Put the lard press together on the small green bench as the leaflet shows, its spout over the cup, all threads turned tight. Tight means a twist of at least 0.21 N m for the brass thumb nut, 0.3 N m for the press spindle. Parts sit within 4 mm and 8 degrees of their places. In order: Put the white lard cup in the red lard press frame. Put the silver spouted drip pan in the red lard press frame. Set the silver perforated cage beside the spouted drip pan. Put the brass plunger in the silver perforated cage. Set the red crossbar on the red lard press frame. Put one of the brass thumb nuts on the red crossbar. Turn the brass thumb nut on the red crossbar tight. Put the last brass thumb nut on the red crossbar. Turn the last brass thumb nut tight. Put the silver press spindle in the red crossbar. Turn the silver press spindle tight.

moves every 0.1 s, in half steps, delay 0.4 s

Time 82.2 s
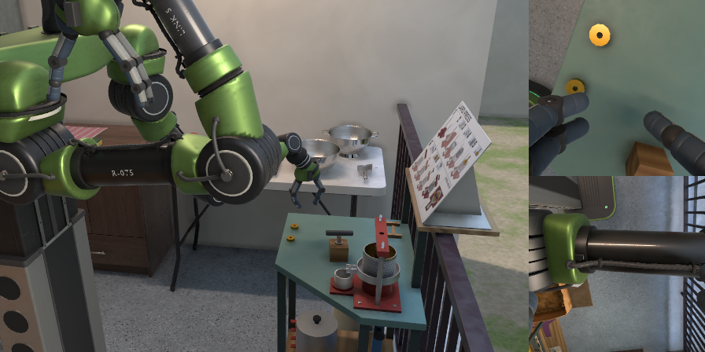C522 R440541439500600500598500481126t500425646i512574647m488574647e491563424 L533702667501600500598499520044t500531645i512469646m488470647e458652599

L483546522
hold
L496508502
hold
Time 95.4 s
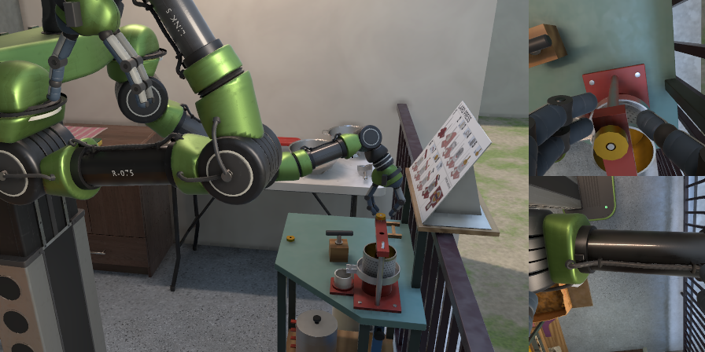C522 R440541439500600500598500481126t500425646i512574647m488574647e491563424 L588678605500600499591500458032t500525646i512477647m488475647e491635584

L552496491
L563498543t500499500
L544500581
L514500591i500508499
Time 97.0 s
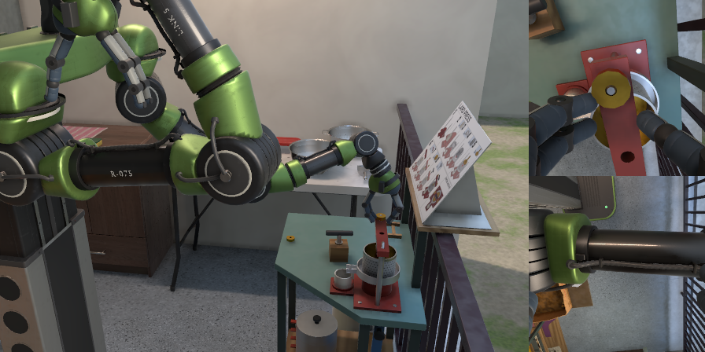C522 R439541438500600500598500481126t500425646i512574647m488574647e491563424 L588677595500600500591500458035t500524645i512469647m488477647e490636579

L434498455m500502499
L447496417i500499500
L485496411
L518498433t500491498
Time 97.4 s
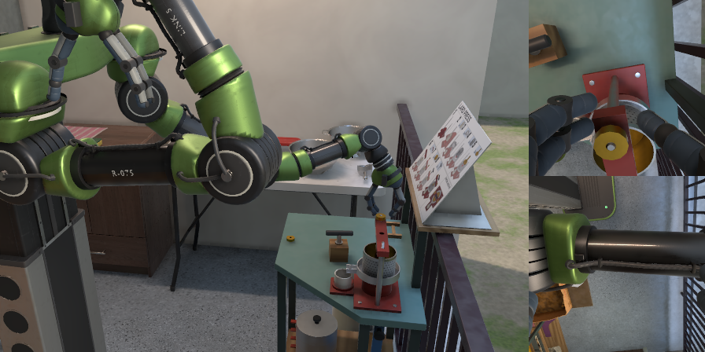C522 R440541439500600500598500481126t500425646i512574647m488574647e491563424 L588678605500600499591500458032t500525646i512477647m488476647e491635584

L552496491
L565498544t500498499
L544500581t500501500
L514500591t500501500
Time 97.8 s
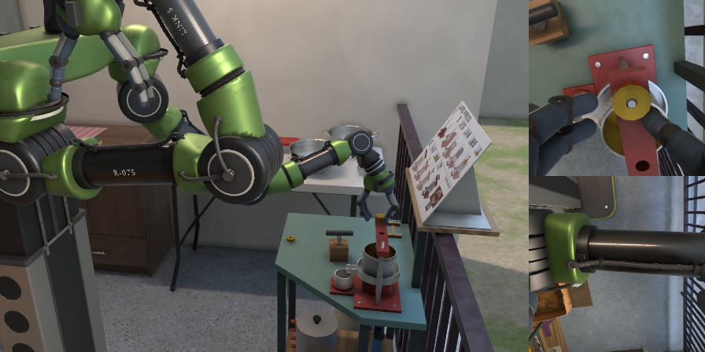C522 R439541439500600500598500481126t500425646i512574647m488574647e491563424 L584678594500600500591500458033t500526646i512476647m488476646e486641578

L474498561i500509498
L443500512i500503499m500508499
L434498455i500501500m500503500
L447496417m500501500
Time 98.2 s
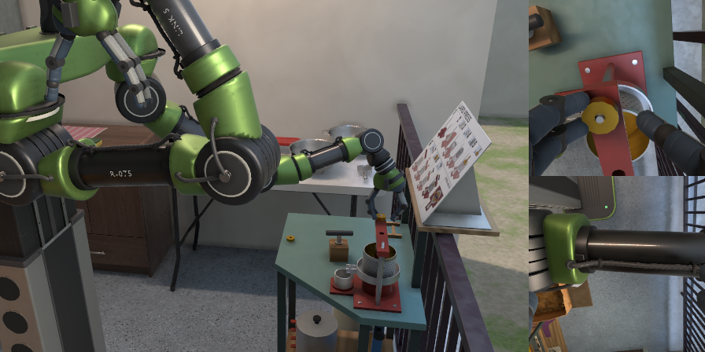C522 R439541438500600500598500481126t500425646i512574647m488574647e491563424 L591677602500600500591500458036t500525645i512474647m488470647e493632583

L485496411
L518500433t500491499i500499500
L552496491
L565498544t500498500
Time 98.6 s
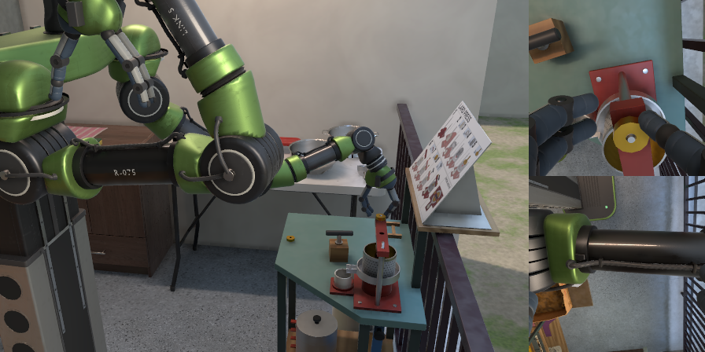C522 R440541439500600500598500481126t500425646i512574647m488574647e491563424 L584678601501600500591499459039t500533646i512477646m488477646e486640581

L544500581
L514500591t500501500i500508499
L474498561i500509499
L443500512i500503500m500508499
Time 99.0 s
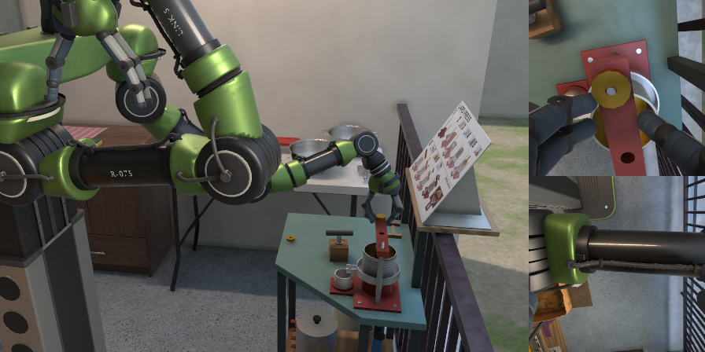C522 R439541438500600500598500481126t500425646i512574647m488574647e491563424 L588678595500600500591500458035t500524645i512469647m488477646e490636579

L434498455m500503500
L447496417i500499500m500501500
L485496411m500499500
L518498433t500491499
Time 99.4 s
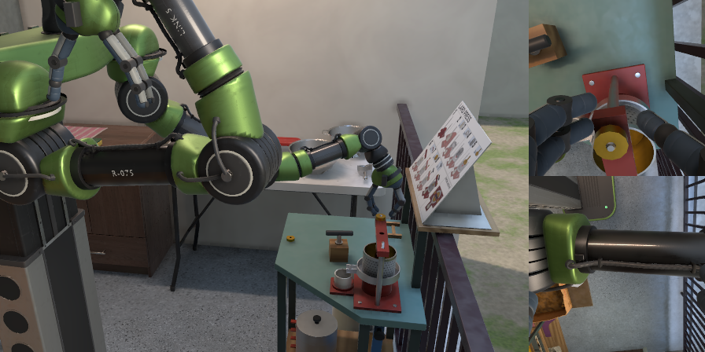C522 R440541439500600500598500481126t500425646i512574647m488574647e491563424 L588678605500600499591500458032t500525645i512477647m488476647e491635584

L552496491
L565498544t500498500
L544500581
L515500589t500501500i500508499
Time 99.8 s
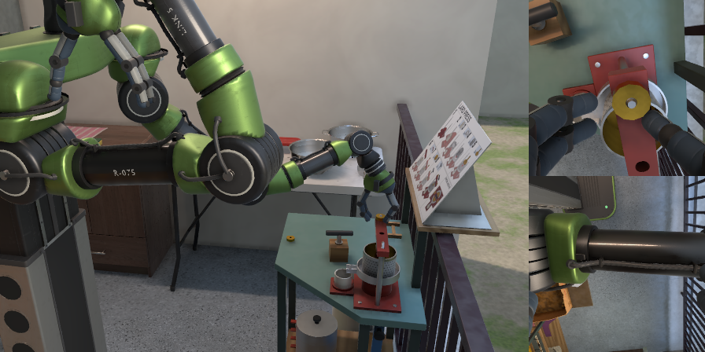C522 R439541439500600500598500481126t500425646i512574647m488574647e491563424 L584678594500600500591500458033t500526646i512476647m488476647e486641578

L487500543i500509499
L470500487i500503500m500508499
L467498460m500503500
Li500499500
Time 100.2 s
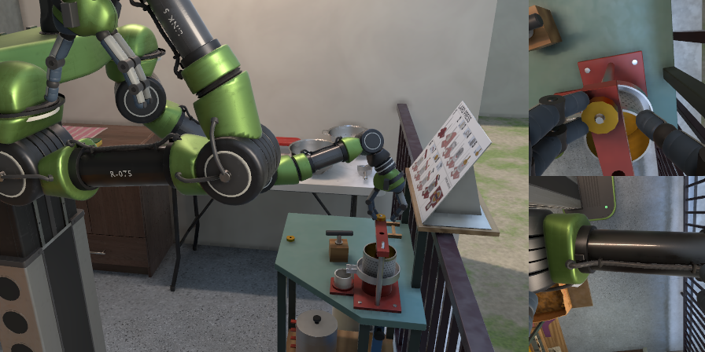C522 R439541438500600500598500481126t500425646i512574647m488574647e491563424 L591678602500600500591500458036t500524646i512474647m488470647e493632583

L486496482
hold
hold
hold
